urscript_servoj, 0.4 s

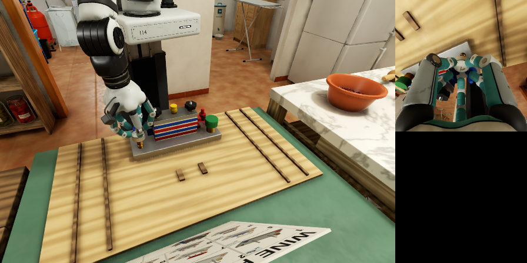R joints 34 36 115 10 35 142, 442 -229 116, -3 13 -99, -100 7 4, 37, tips 0 -27 147, 25 -8 146, 15 21 146, -15 21 146, -25 -8 146. Torso joints 754. Base. Camera 914 -370 481, -61 48 -63, 60 80 3
servoj([0.5942, 0.6347, 2.0076, 0.1682, 0.6035, 2.4767])
rq_move(195)
set_thumb([0.000, -0.027, 0.147])
set_index([0.025, -0.008, 0.146])
set_middle([0.015, 0.021, 0.146])
set_ring([-0.015, 0.021, 0.146])
set_little([-0.025, -0.008, 0.146])
set_torso([0.754])
set_base([0.000, 0.000, 0.0000])

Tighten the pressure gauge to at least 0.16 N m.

servoj([0.5411, 0.6185, 2.0782, 0.0019, 0.4452, 2.6498])
rq_move(180)
set_thumb([0.000, -0.030, 0.147])
set_index([0.029, -0.009, 0.146])
set_middle([0.018, 0.025, 0.146])
set_ring([-0.018, 0.025, 0.146])
set_little([-0.030, -0.010, 0.146])
set_base([0.000, 0.000, 0.0001])
